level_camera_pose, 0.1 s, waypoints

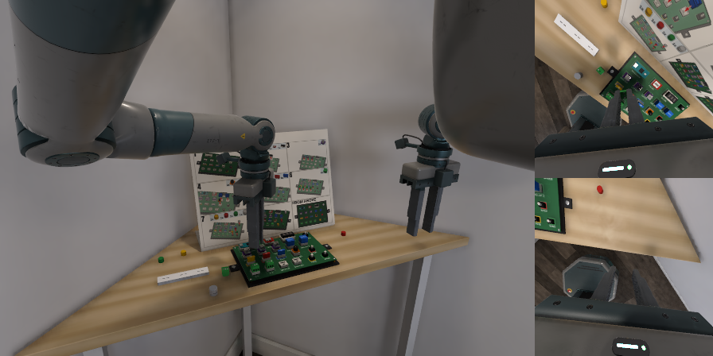R 370 352 645, 0 100 0, 93 0 36, 40. L -29 373 627, 0 100 0, 34 0 94, 14. Base. Camera 449, 0 32 95, 100 0 0
R593588411500600500593500536040 L493593407500600500534500594014 B500500500

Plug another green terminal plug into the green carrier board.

L507596403500600500475500597000
